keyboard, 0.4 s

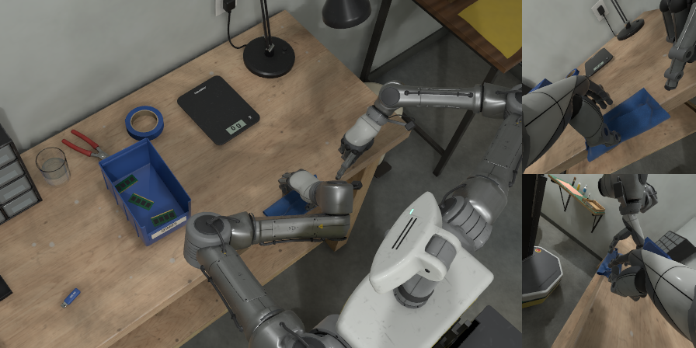R 339 1536 964, -13 98 -12, -73 -18 -66, 0, tips 27 86 102, 31 119 131, 5 43 71, -10 41 64. L 193 1544 855, -5 100 7, 62 8 -78, 59, tips 12 -13 134, 25 -89 136, 7 -88 135, -11 -89 131. Base. Camera 1586, 5 86 51, 100 -5 0

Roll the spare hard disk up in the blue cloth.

L> d3 w2 i1 j1 z24 thumb -1 9 0 index 0 -8 0 middle 0 -9 0 ring 0 -9 0
